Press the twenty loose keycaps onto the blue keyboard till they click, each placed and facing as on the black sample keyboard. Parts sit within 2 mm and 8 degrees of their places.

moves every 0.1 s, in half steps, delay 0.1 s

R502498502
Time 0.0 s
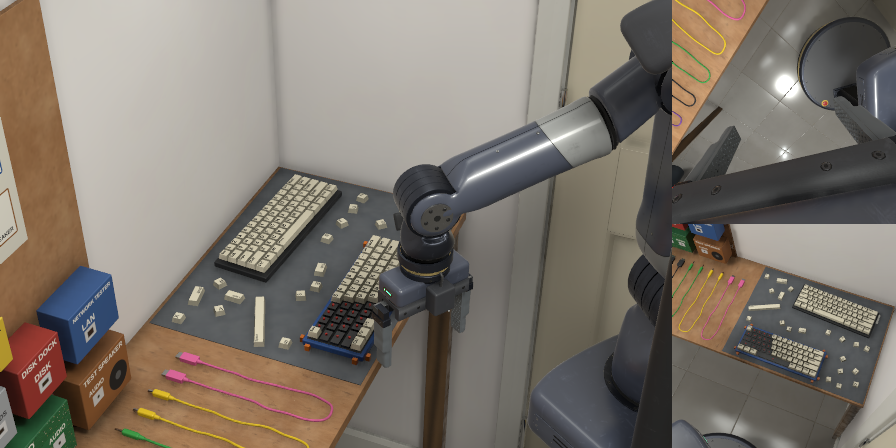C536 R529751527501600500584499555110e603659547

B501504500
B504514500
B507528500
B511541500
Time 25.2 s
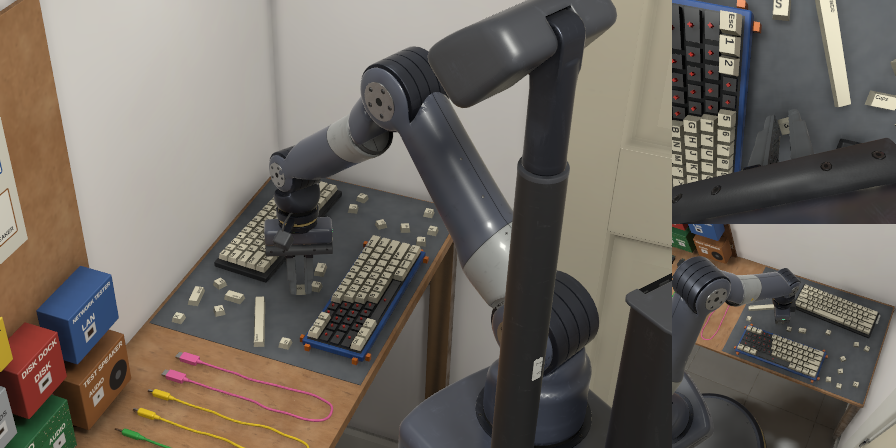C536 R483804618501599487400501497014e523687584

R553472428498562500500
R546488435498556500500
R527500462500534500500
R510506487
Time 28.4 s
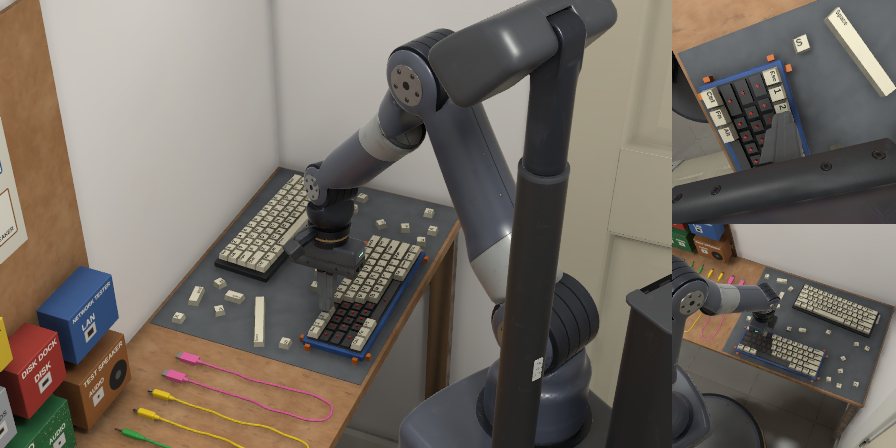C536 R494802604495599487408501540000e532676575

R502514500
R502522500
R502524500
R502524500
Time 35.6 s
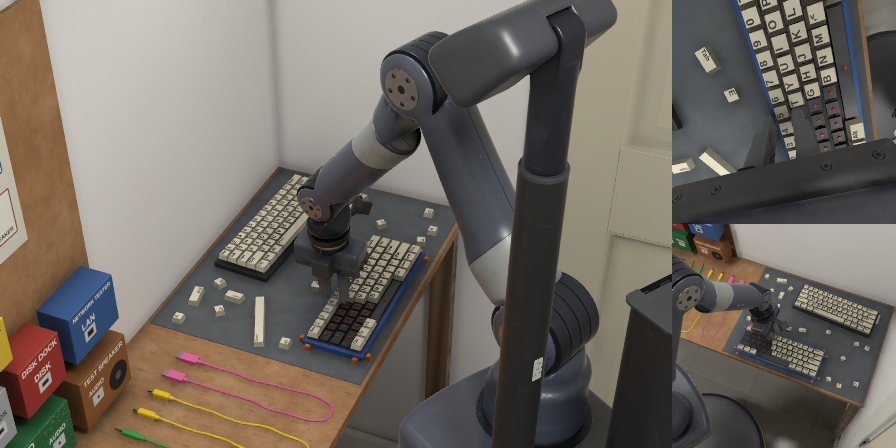C536 R498803613506599512592499461021e530676573

R500490498
R500494500
hold
hold
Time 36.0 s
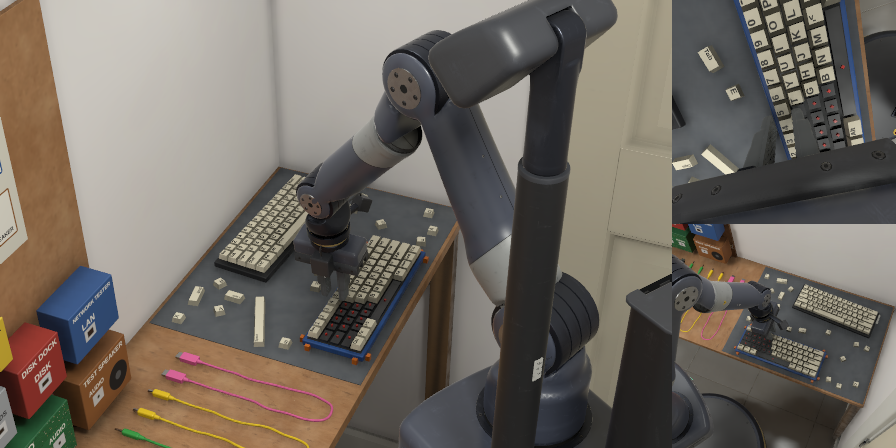C536 R498802613506599512592499461021e530676572

R502498500500500500479
hold
hold
hold
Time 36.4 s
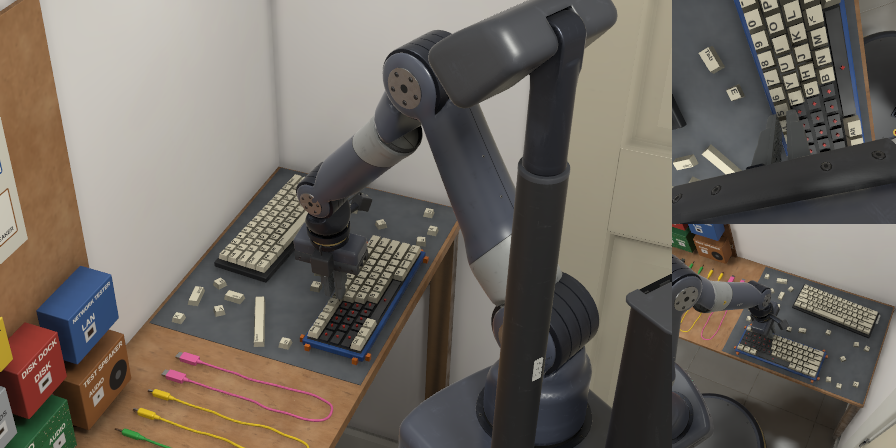C536 R498802613506599512592499461005e530675572

R502500500
R502506500
R502514500
R502522500
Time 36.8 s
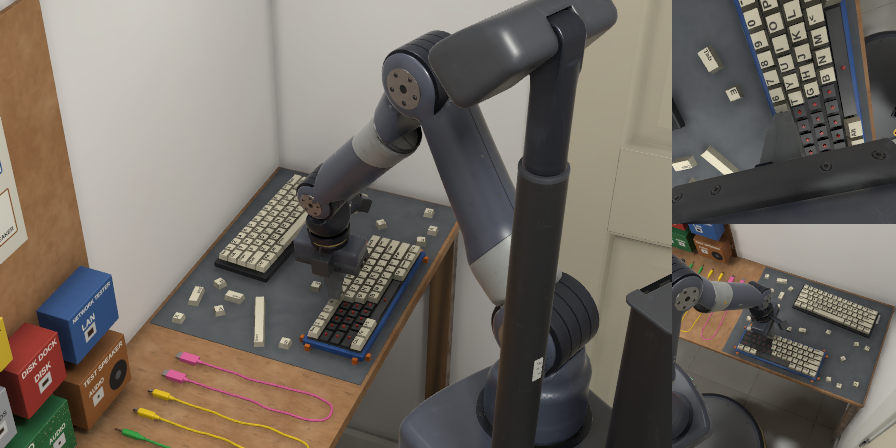C536 R498803613506599512592499461000e530676573

R502524498
R502526498
hold
hold
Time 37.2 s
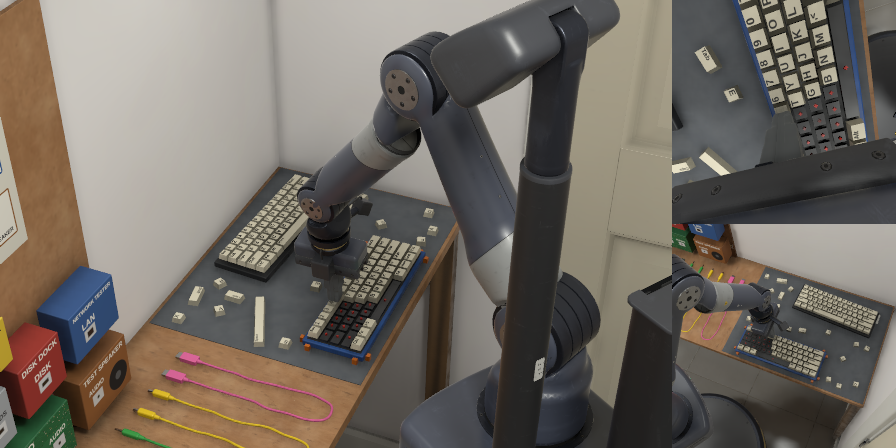C536 R498804613505599513592500461000e529677574

R502504498500500500528
R502484502
R498470518500496500500
R492468543500494500500
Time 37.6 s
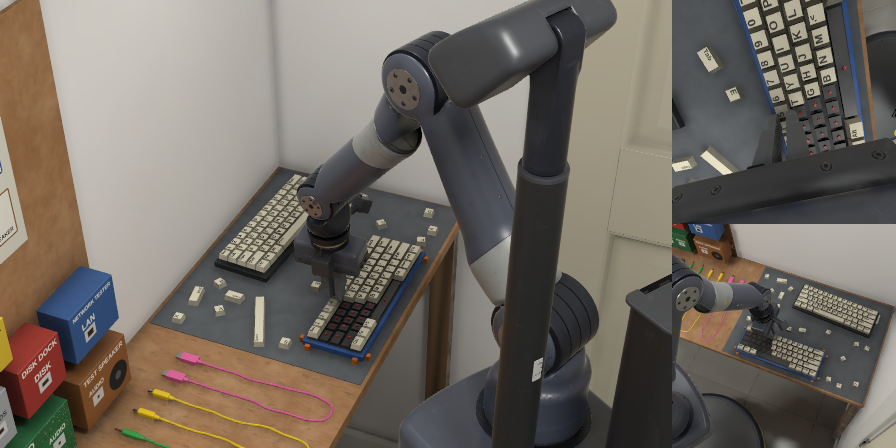C536 R497801615505599513592500462017e531675573

R487482568500490500500
R483496587500486500500
R482510591502484500500
R483520587502486500500
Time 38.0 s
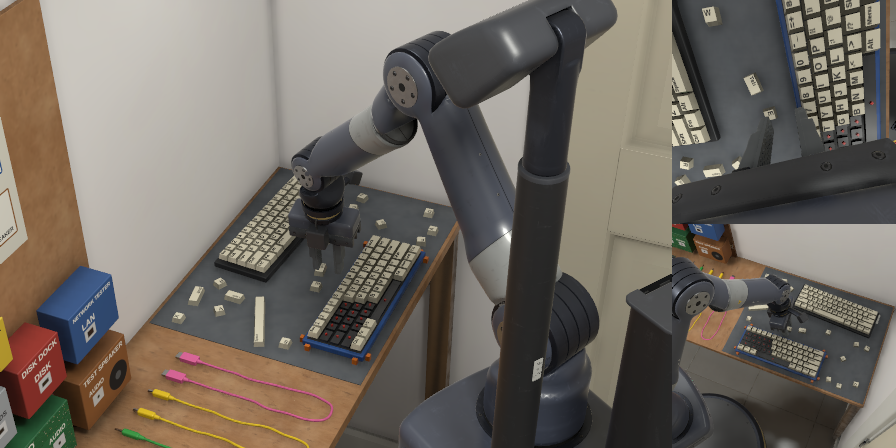C536 R494799629505599513595500469028e531678578

R487528568500488500500
R492532545500492500500
R497524521
R501514506
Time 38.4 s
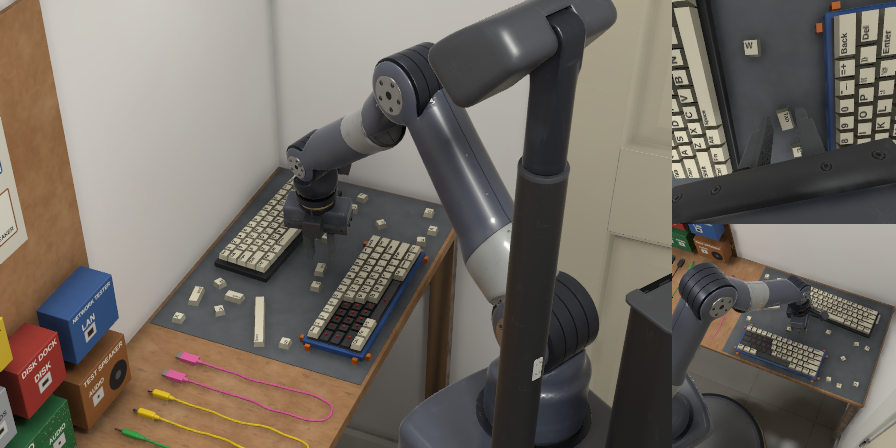C536 R491805642504599513597499476028e527687588

hold
R502500498
hold
hold
R502508498
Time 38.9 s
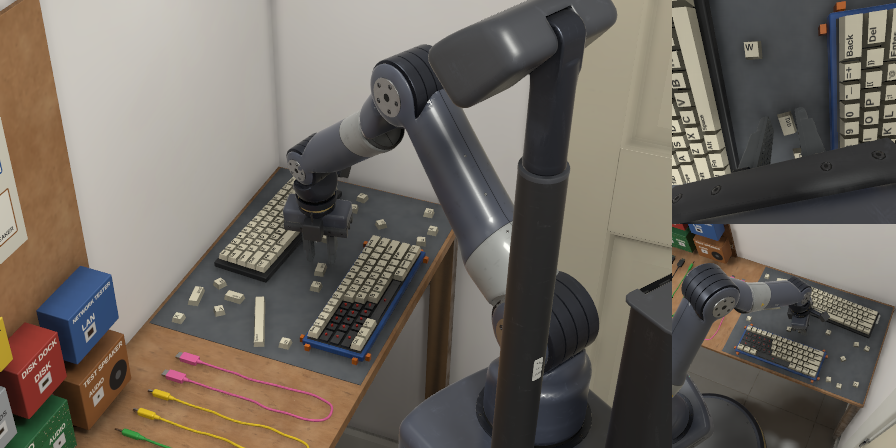C536 R491806642504599513597499476028e527689589

R502518498500498502484
R502514498
hold
hold
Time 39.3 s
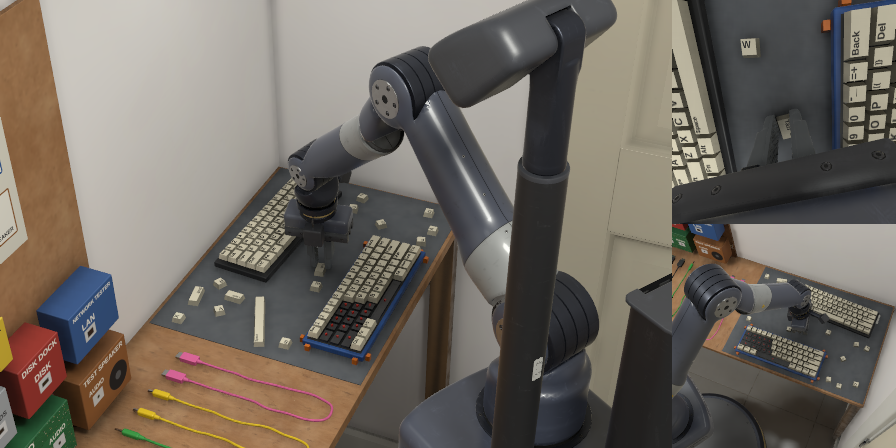C536 R491809642503599513597500477015e526690590

R502498498500500500496
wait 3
R500482500
R500464498500496500500
R500454488502478500500
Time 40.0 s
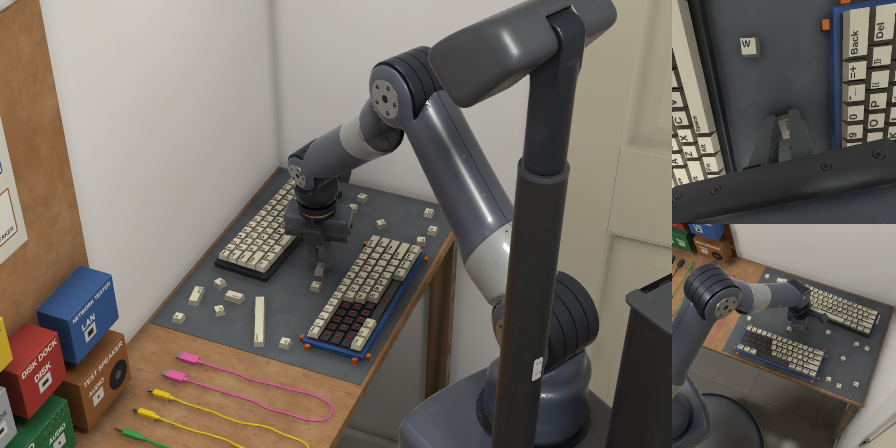C536 R491808642503599513597500477014e526689589

R501456476500456500500
R499462460500432500500
R499468448500412500500
R498478440500400500500
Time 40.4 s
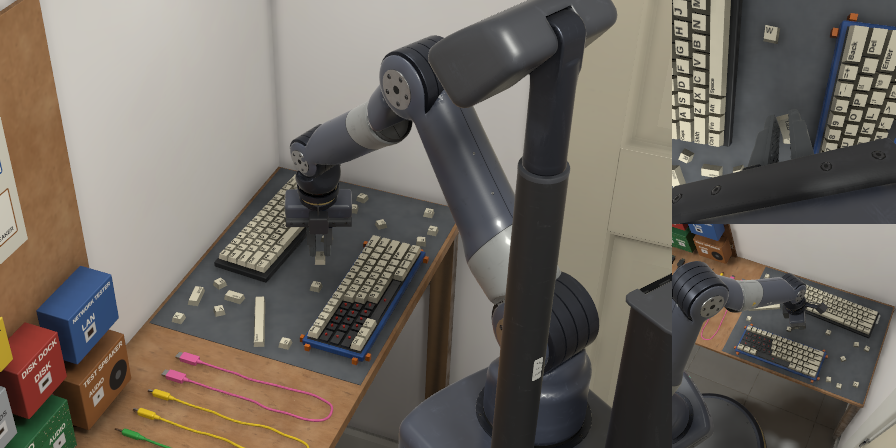C536 R491799637499599514600500509014e530682583

R498490438500398498500
R498498438500398498500
R500500437500396500500
R502500437500398500500
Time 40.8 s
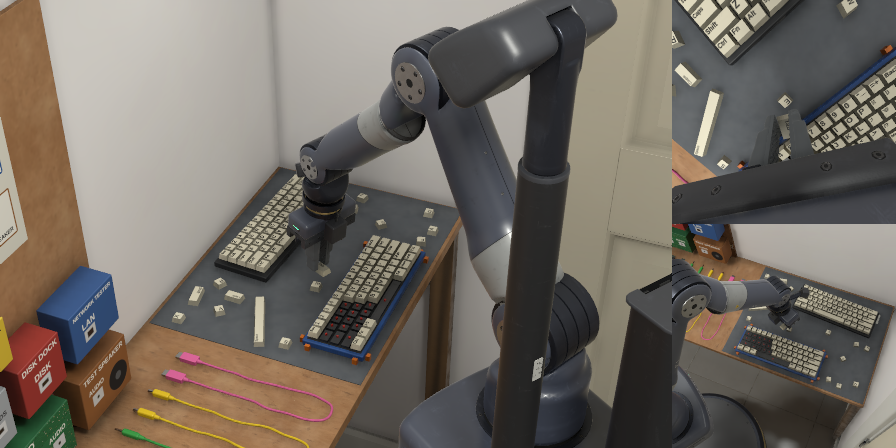C536 R490796624490599510567499574014e533676576

R501498435500398500500
R503498435498398500500
R505498435498400500500
R507500434500398500500
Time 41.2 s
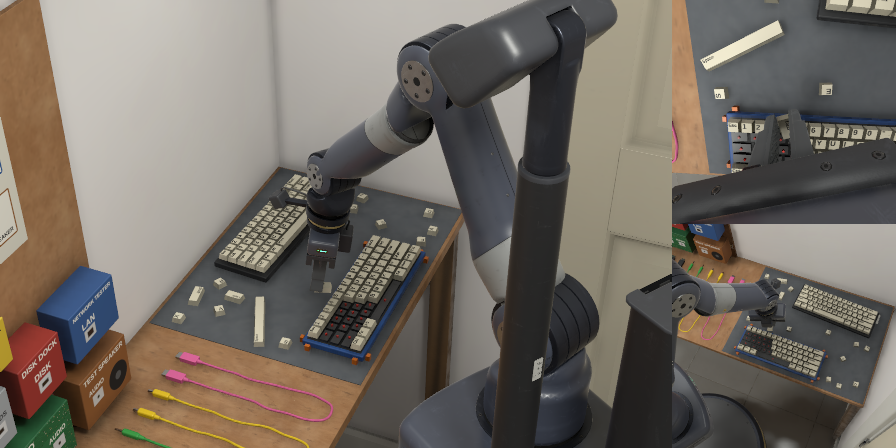C536 R490796610486599500497500600014e535673572

R510500436500398500500
R512500438500402500500
R511500444500410500500
R509510459500430500500
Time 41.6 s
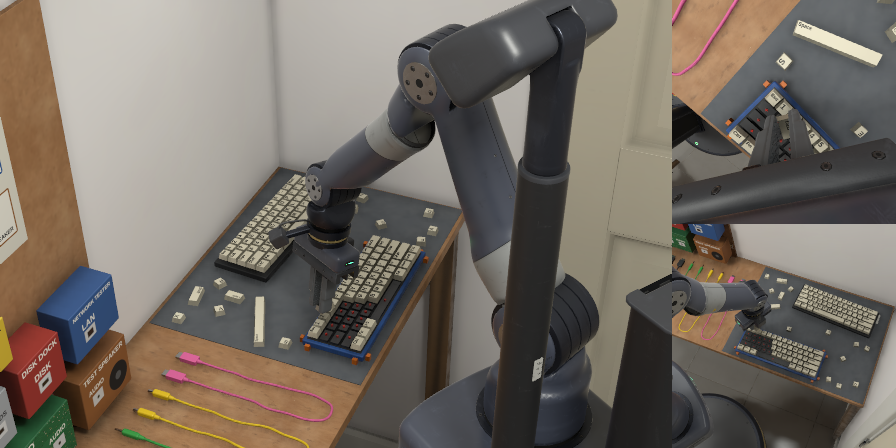C536 R492796596490599490430500571014e535671568

R506520473500452500500
R504520487500476500500
R501514496500492500500
hold
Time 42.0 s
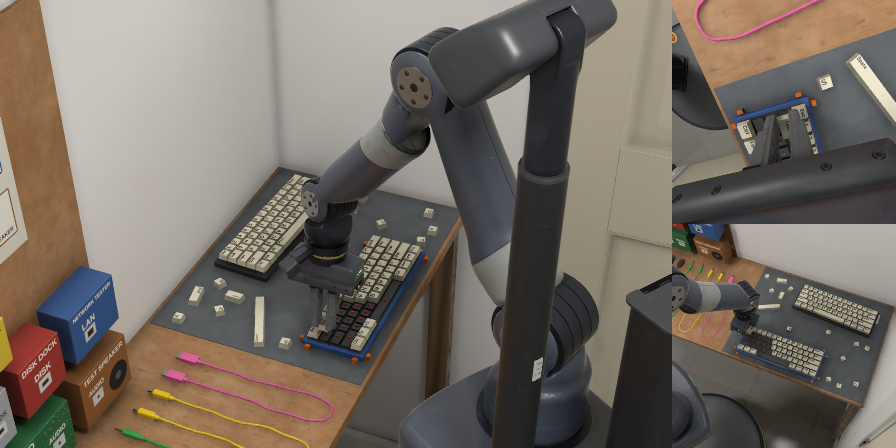C536 R493800590495599487408500539014e532672567

hold
R502498500
hold
R502500500
R502508500
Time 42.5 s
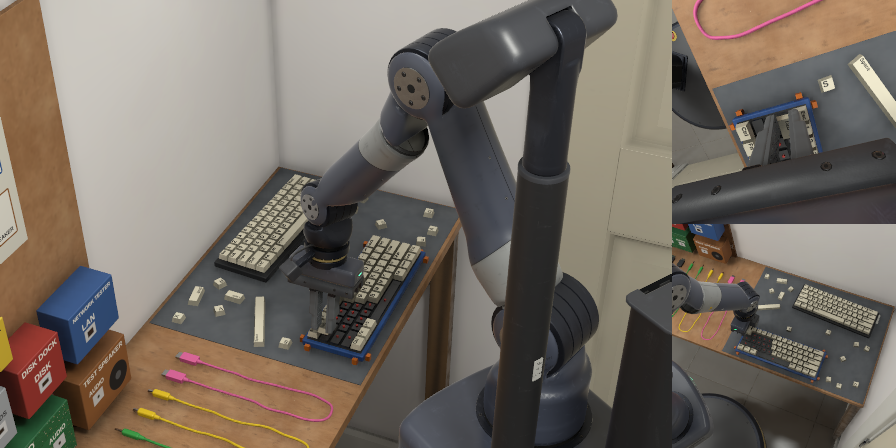C536 R493800590495599487408500539014e532672567

R502514500
R502514500
R502508500
hold
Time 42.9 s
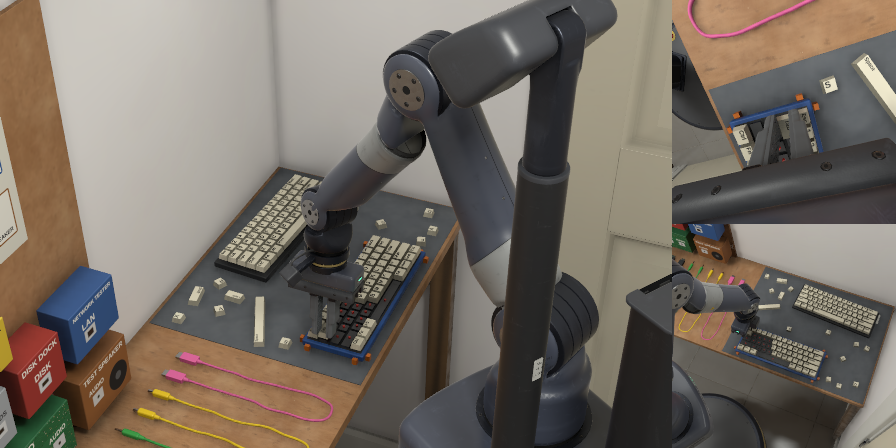C536 R493803590495599487408500539014e530674569

R502500500500500500510
R502500500500500500507
hold
hold
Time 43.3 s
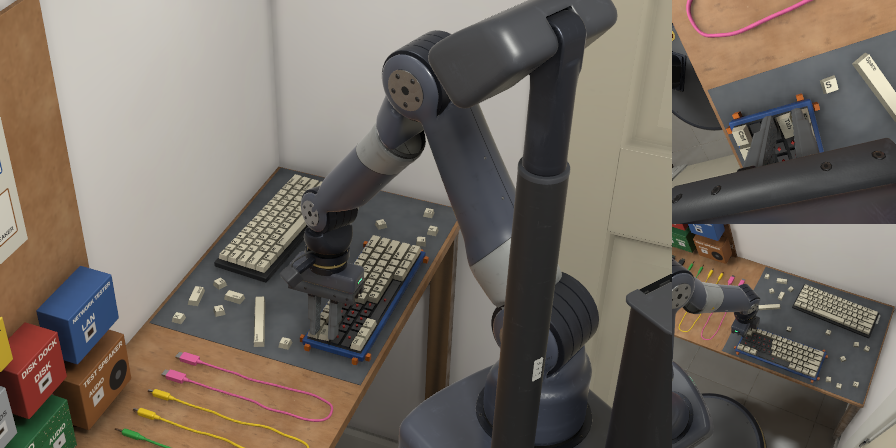C536 R493803590495599487408501539021e530674569

hold
hold
R502492500
R502488502
R502490502
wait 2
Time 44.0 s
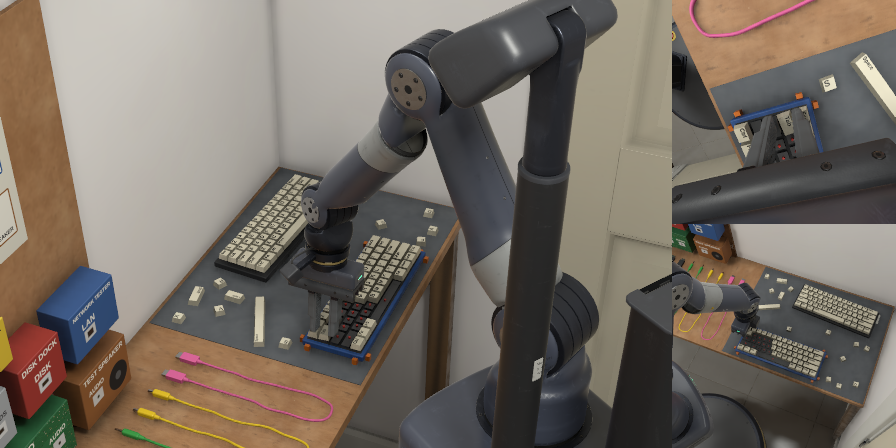C536 R493802590495599487408500539021e531673568

R500498500500500500479
hold
hold
hold
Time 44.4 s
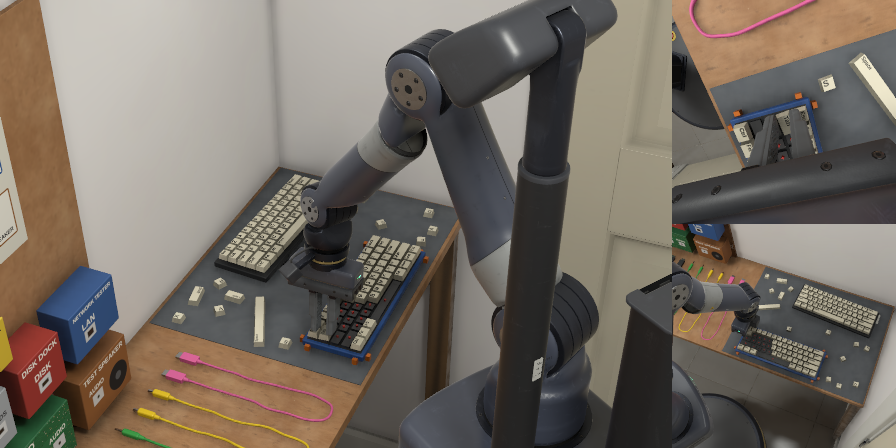C536 R493802590495599487408501539011e531673568

hold
hold
R502500498
R502506498
R502514500
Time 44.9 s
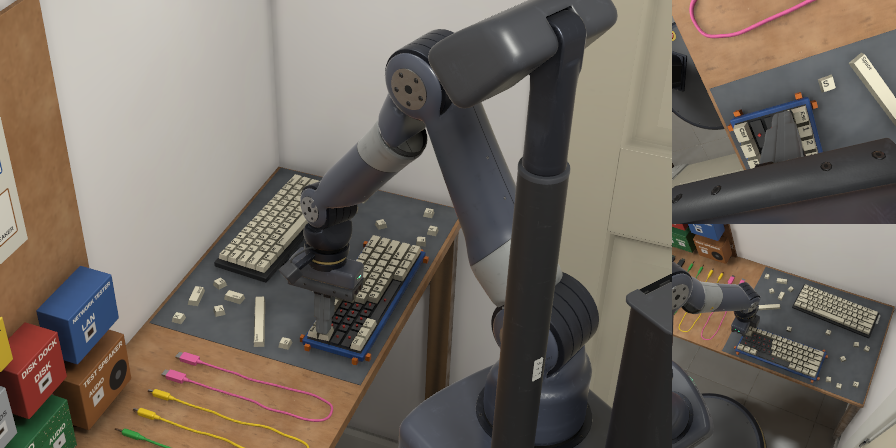C536 R493802590495599487408501539000e531673568

R502522502
R502524502
R502524502
hold
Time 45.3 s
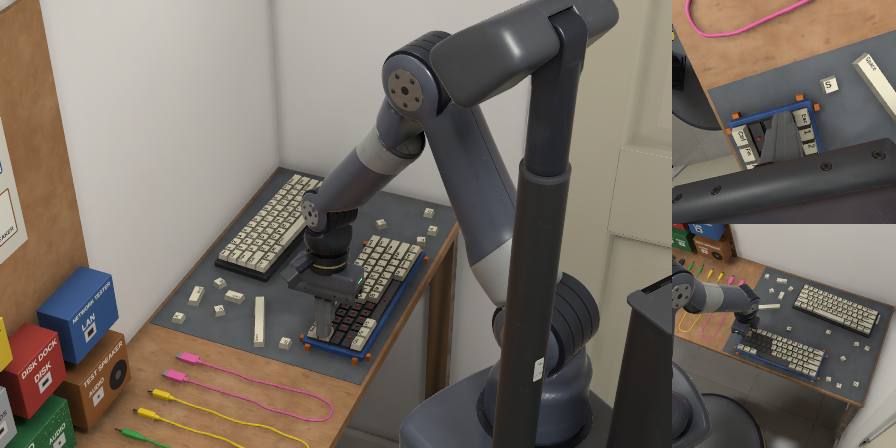C536 R493804590495599487408500539000e530674569

R502524500
hold
R502522500500500500528
R502504500
R503484506
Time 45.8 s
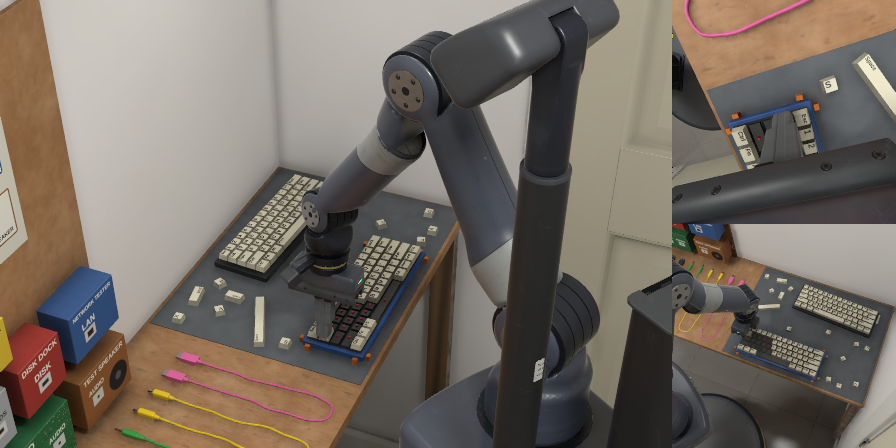C536 R493803590495599488408500539009e530674569

R510466527500506500500
R518456556500516500500
R528472591500526500500
R534490619500532500500
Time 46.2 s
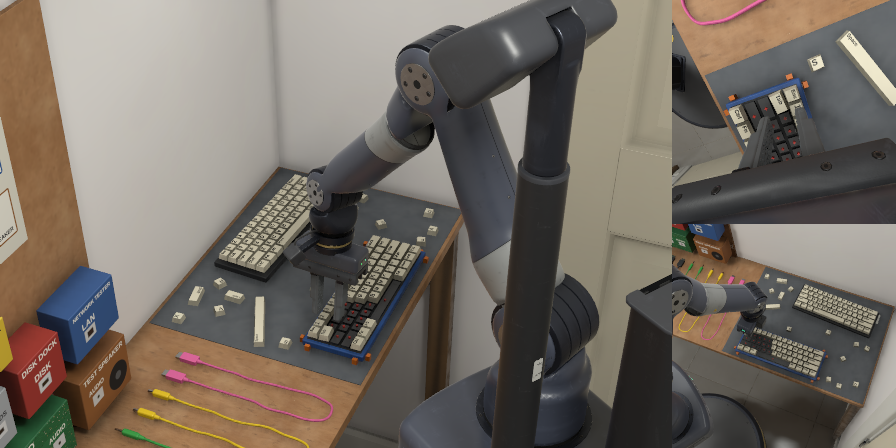C536 R496797598494599488412500547028e534672569

R537498628500536500500
R540500630500536500500
R540500630500536500500
R537500628500536500500
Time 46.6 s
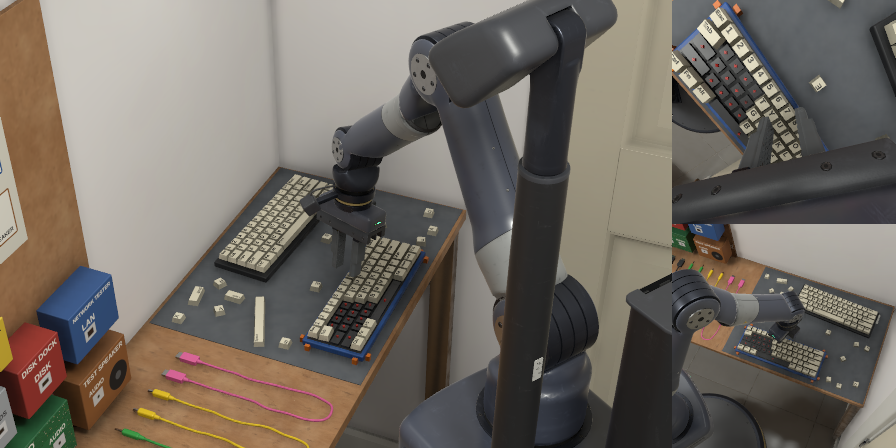C536 R503797626491599489427501568028e539677582

R538504630502536500500
R539510628502534500500
R537518626502534500500
R533526615500532500500
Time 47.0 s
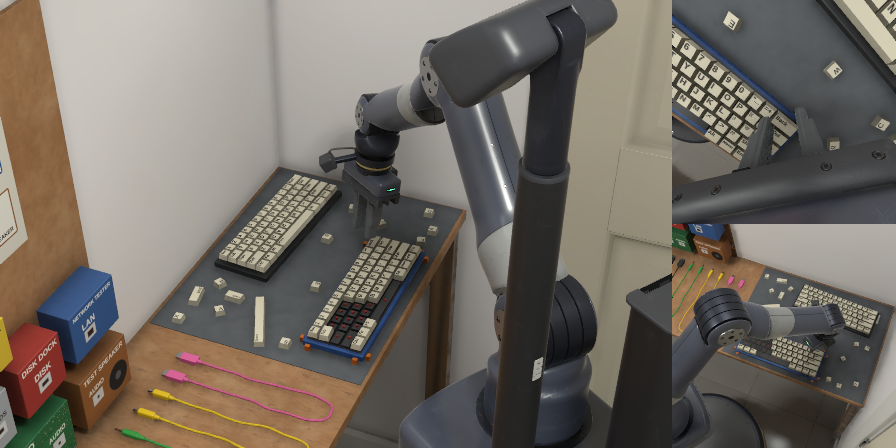C536 R511798654489599492447501585028e543687596

R526532587500526500500
R518532558502518500500
R508522527
R501512508
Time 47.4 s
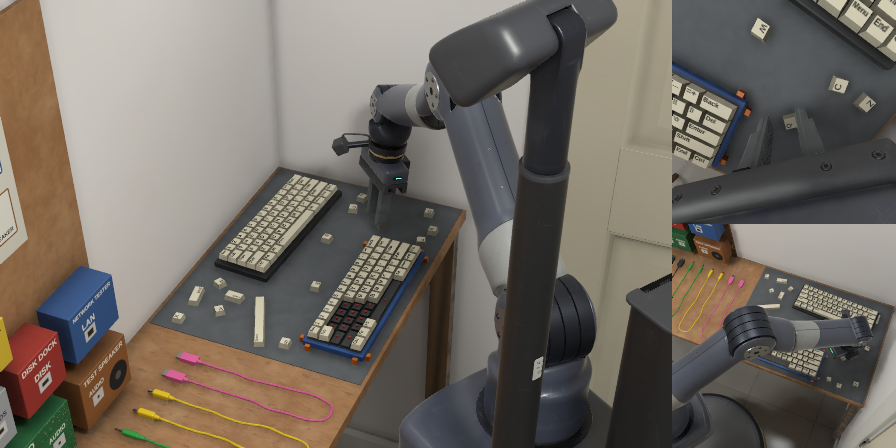C536 R516805672488599494463501593028e546700608

R500504500
R500500498
hold
hold
R500508498500502502500
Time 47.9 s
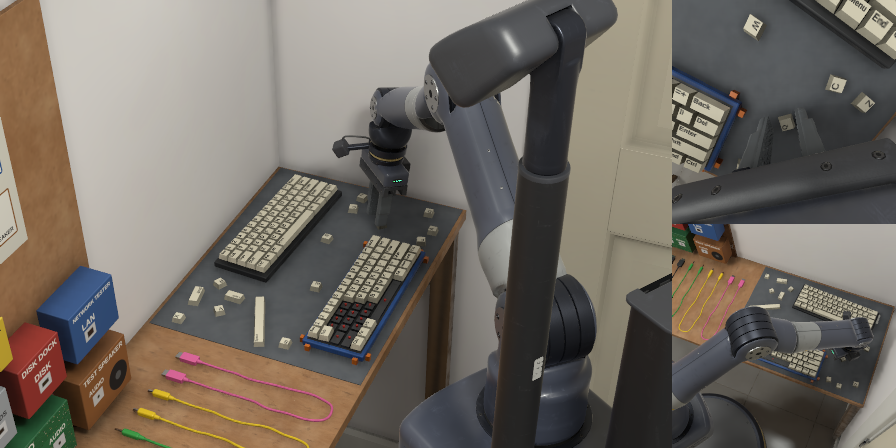C536 R516806672488599494462501593028e545701609

R500518498500502502484
R502514498
R502504498
hold
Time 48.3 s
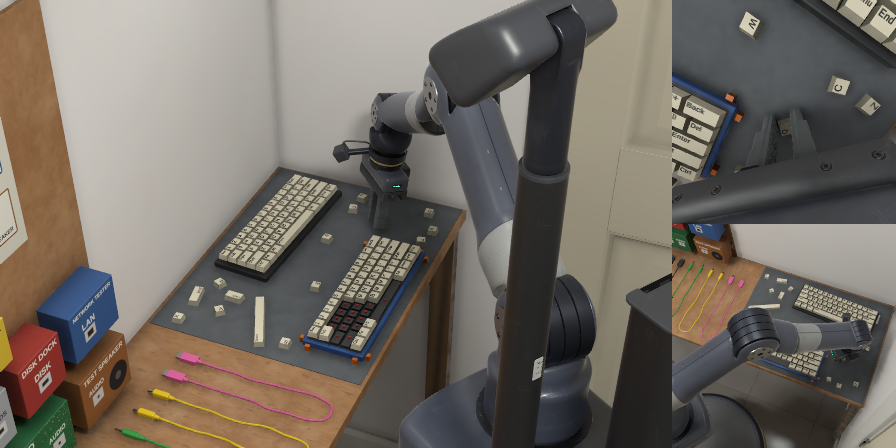C536 R515809672487599495463500593015e545703610

R502498500500500500496
hold
hold
R500500498
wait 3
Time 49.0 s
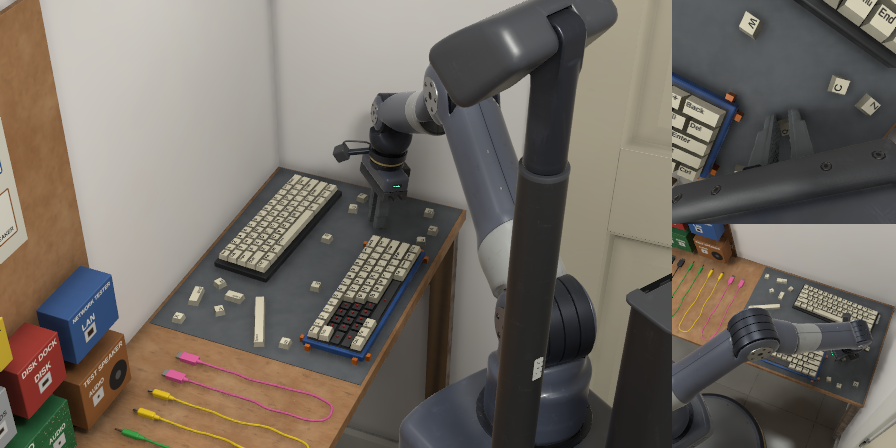C536 R515809672487599495463500593014e545703610

R502482498
R501464496500504500500
R495454478500520500500
R486454457500540500500
R479460434500562500500
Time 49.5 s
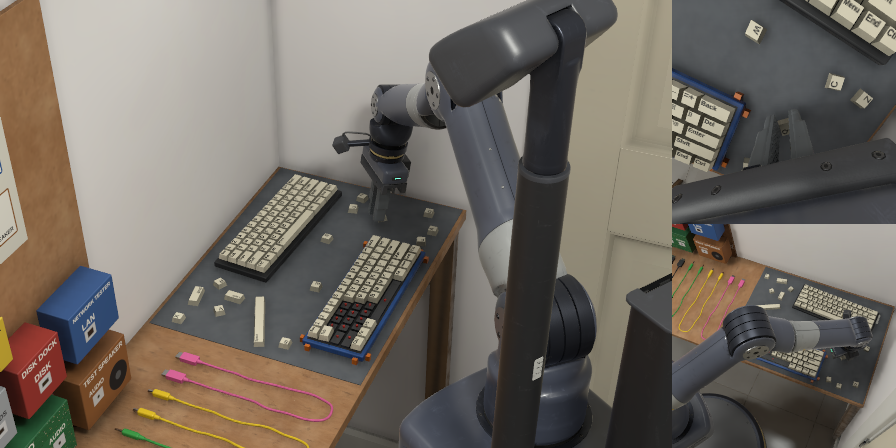C536 R515803670487599495469500595014e546698607

R473466415500582500500
R471476405498590500500
R473484405498592500500
R475492404498592500500
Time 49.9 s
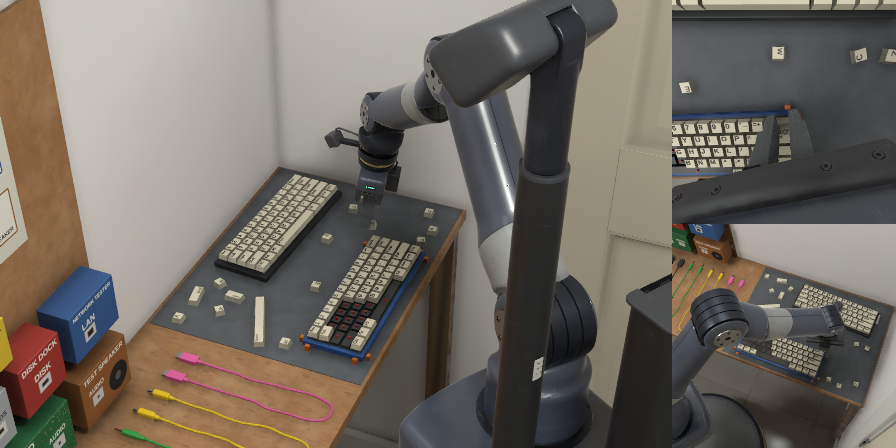C536 R509796651487599504533500594014e543681590

R475496404500592500500
R477498404500590500500
R479500404498590502500
R479500406498588502500
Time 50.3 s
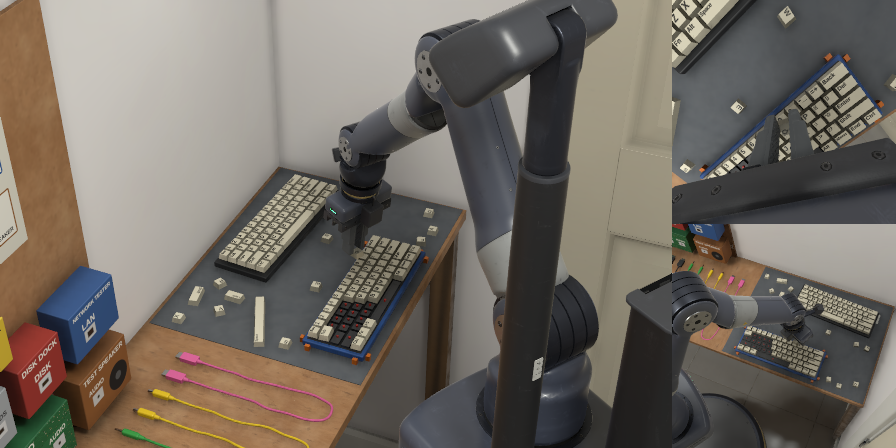C536 R504795633492599512580499560014e540675579

R479500406498588500500
R481502406498586500500
R481506406498586500500
R486514423500570500500
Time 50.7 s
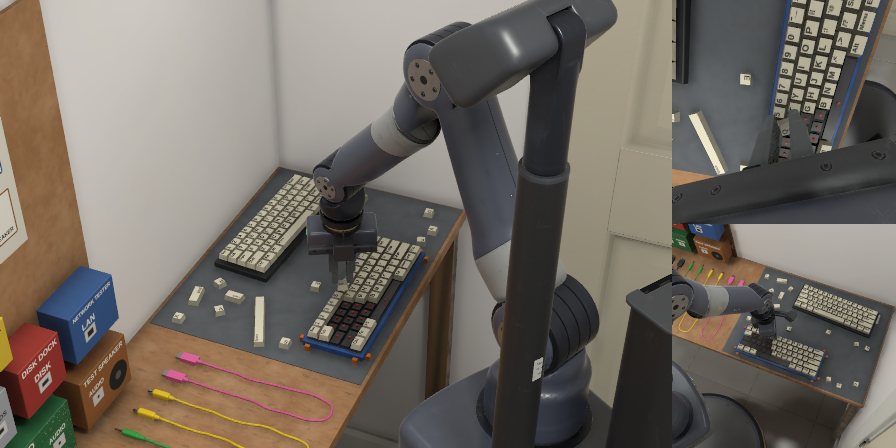C536 R500796612501599514600499499014e536671569

R491522447500548500500
R494522473498528502500
R499514490
hold
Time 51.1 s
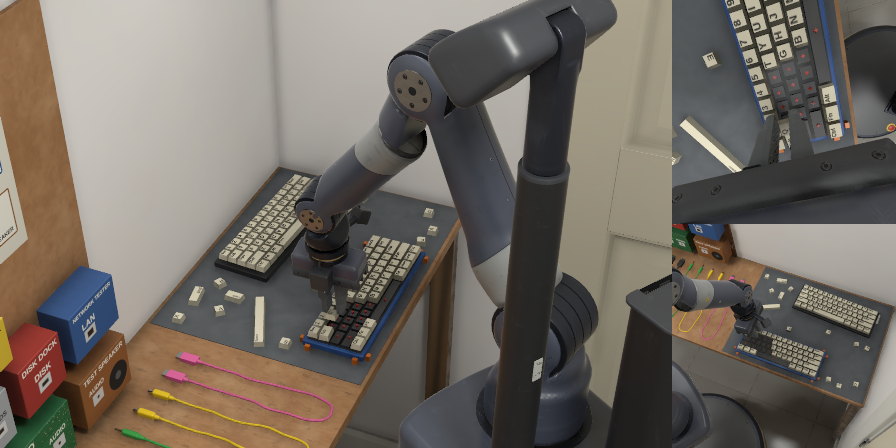C536 R498799600506599513592500461014e531672565

R502502500
hold
hold
R502508502
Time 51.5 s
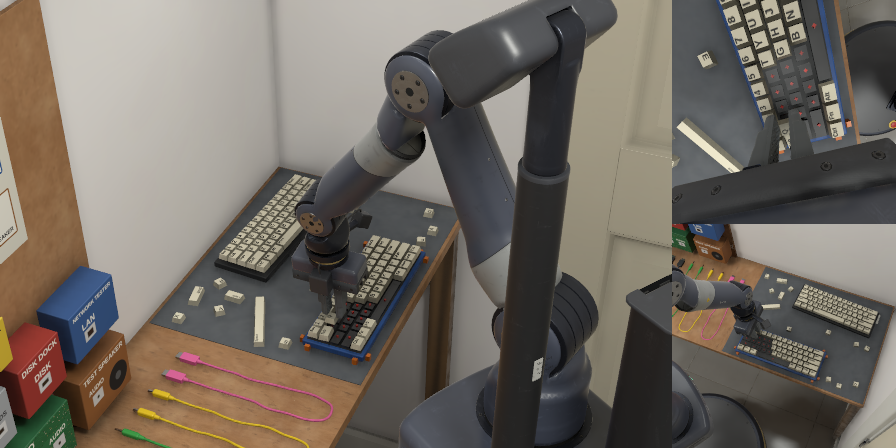C536 R498801600506599512592500461014e531672565

R502516502500502500500
R502514502
R502506502
R502502500
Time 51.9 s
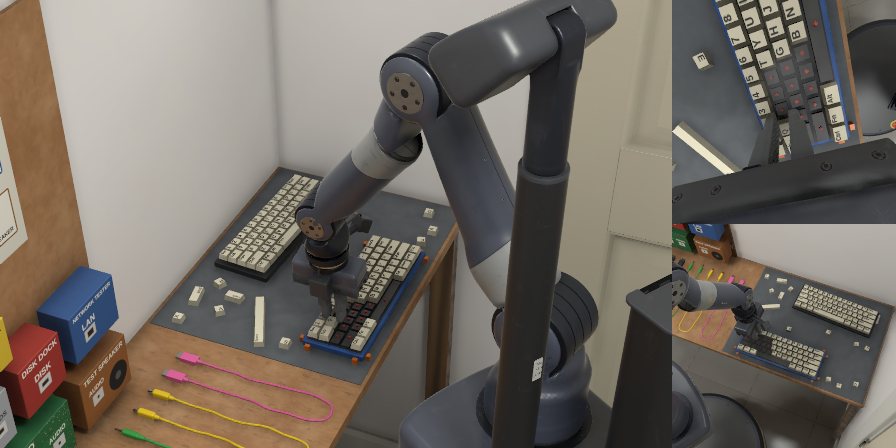C536 R498803600506599512592500460014e529673566

R502500500500500500510
R502500500500500500507
hold
hold
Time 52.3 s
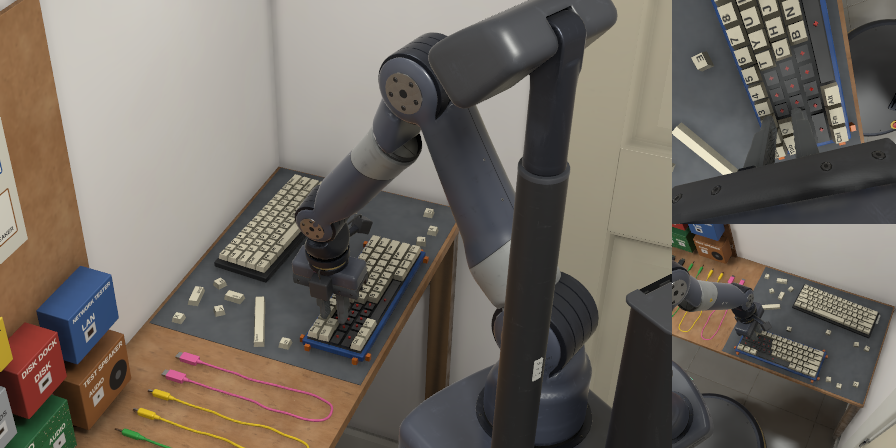C536 R498803600506599512592499460021e529674567

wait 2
R502494500
R502488498
R502490498
hold
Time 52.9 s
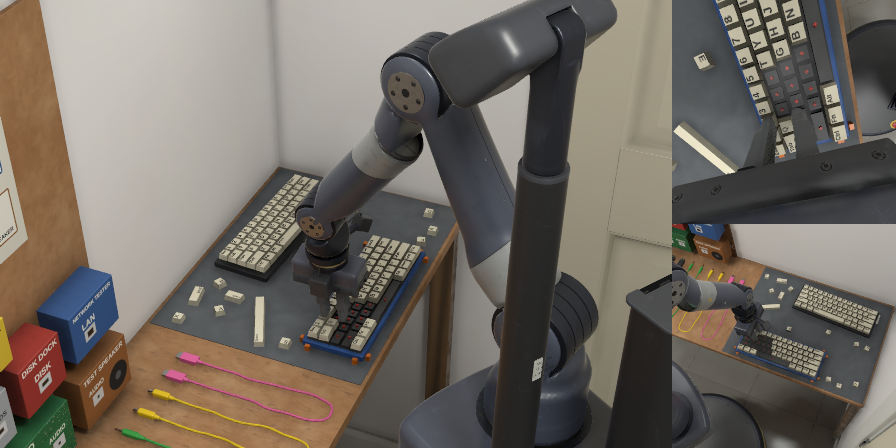C536 R498802600506599512592500460021e530673566

R500498500
R500498500500500500479
R502498500
hold
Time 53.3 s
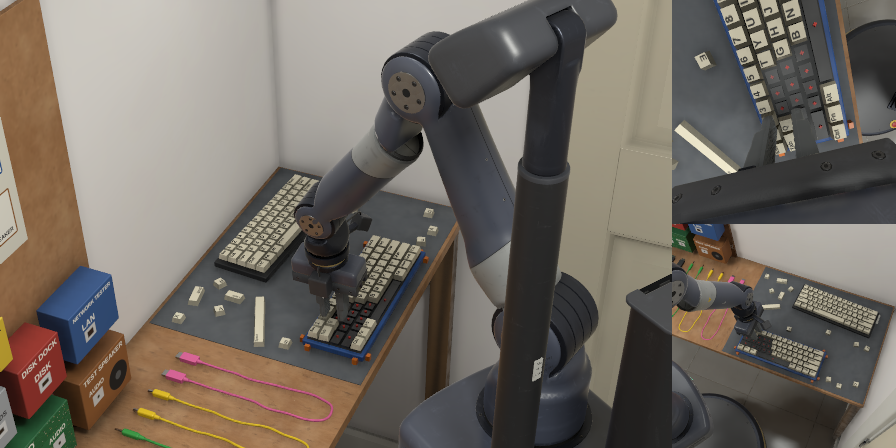C536 R497802600506599512592499460016e530673566

hold
hold
hold
R502502500
R502508500
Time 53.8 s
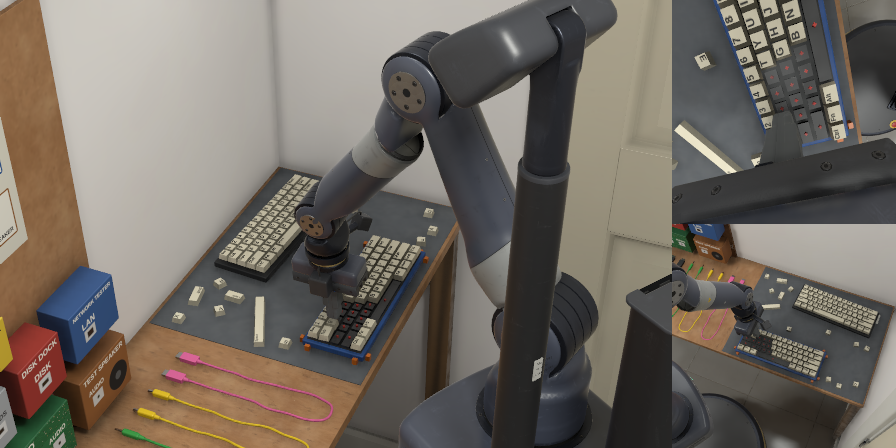C536 R498802600506599512592499460000e530673566

R502518500
R502526500
R502526500
hold
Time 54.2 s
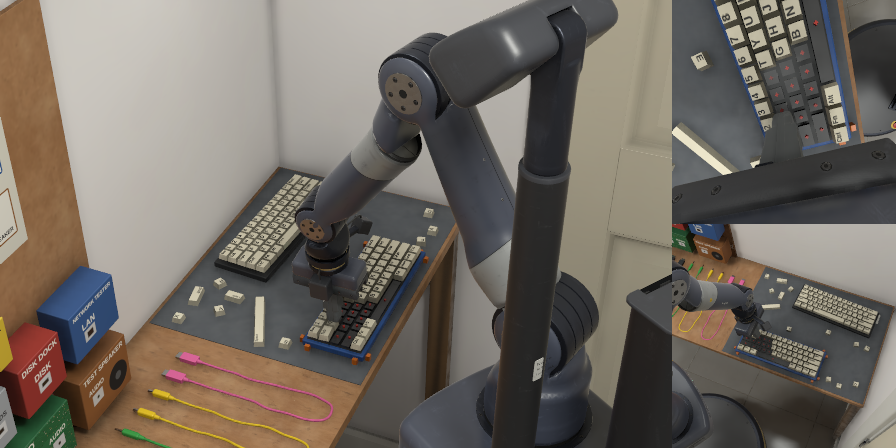C536 R498804600506599513592500460000e529674567

hold
R502504500500500500528
R503484504500502500500
R501468526500518500500
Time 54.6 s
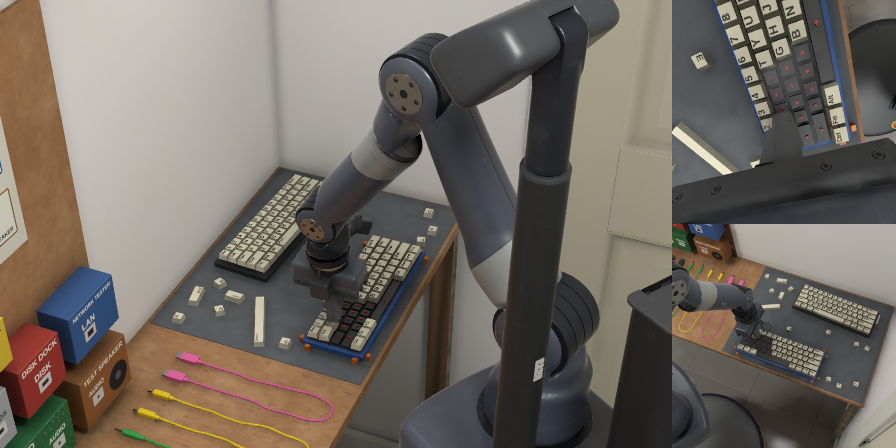C536 R498803600506599512592500460003e529674567

R503460552500540500500
R501474585500564500500
R502490607500580500500
R501498615500588500500
